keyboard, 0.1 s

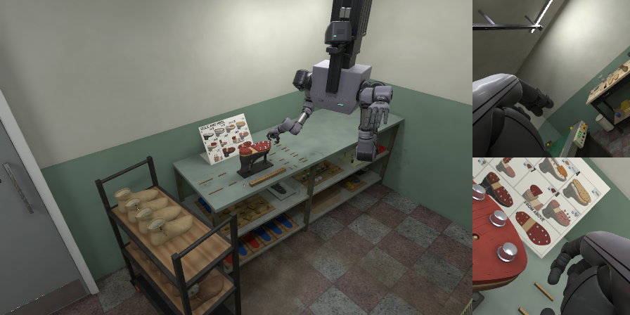R 242 1072 1886, 0 99 11, -66 -8 74, 15, tips 16 25 109, 23 67 109, 5 44 74, -11 40 66, -27 38 60. L 536 560 1061, -23 75 -61, 47 64 61, 96, tips 15 12 123, 26 -105 124, 5 -106 125, -16 -106 122, -40 -102 103. Base. Camera 1232, -2 54 84, 100 3 0

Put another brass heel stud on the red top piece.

R> d2 f25 k1 e1 x1
